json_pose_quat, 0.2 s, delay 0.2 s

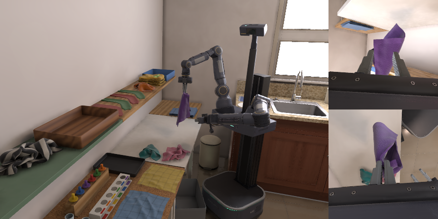R 377 -313 1151, 7 6 -100, -68 73 0, 4. L 401 -76 979, -11 -92 -38, 99 -12 0, 39. Base. Camera 1532 1277 1670, -49 -81 -33, -86 51 1
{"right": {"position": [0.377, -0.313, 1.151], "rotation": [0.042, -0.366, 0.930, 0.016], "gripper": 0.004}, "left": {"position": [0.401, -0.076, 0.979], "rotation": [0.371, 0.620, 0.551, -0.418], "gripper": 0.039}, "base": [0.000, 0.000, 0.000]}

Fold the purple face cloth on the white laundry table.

{"right": {"rotation": [0.042, -0.364, 0.930, 0.016], "gripper": 0.000}}
